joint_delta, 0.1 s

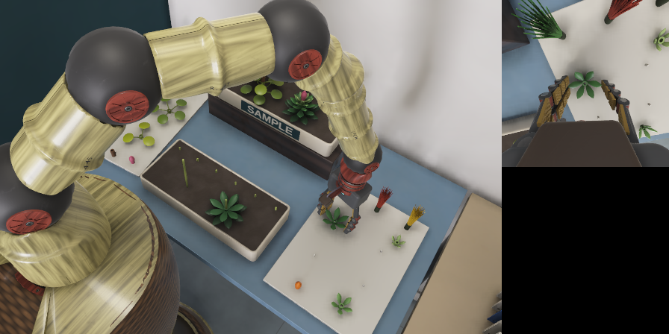R joints 32 46 35 73 0 25 -18, 549 -322 42, 0 0 -100, -24 -97 0, 70. Torso joints 380. Base. Camera -54 -436 1053, 48 32 -82, 58 -81 3

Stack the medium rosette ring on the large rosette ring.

R500500500500500500500493
